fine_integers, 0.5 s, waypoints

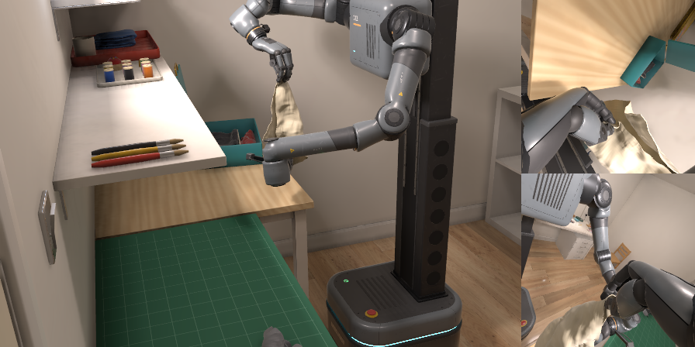R 430 66 1168, -13 17 -98, -50 84 21, 0, tips 13 46 120, 24 52 123, 6 58 125, -13 51 121. L 454 98 955, -48 -75 46, 5 50 87, 0, tips 16 -45 121, 24 -56 124, 6 -55 124, -13 -51 121. Base. Camera 957 1779 1581, -23 -90 -38, -96 27 -6
43031,6609,116832,8075,-29400,-3004,0,1310,4634,12028,2399,5231,12307,560,5815,12456,-1292,5099,12079,45412,9776,95525,10165,-4242,-3039,0,1637,-4506,12127,2432,-5617,12445,560,-5549,12368,-1290,-5074,12106,0,0,0

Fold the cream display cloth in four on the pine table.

42592,7052,116526,6874,-29764,-3045,10,2001,6196,11216,2326,4333,11869,560,5033,12108,-1309,5184,12082,46190,12676,96345,11073,-5990,-1210,0,1959,-6305,11297,2332,-4223,11841,560,-5013,12136,-1298,-5064,12107,6,0,-12
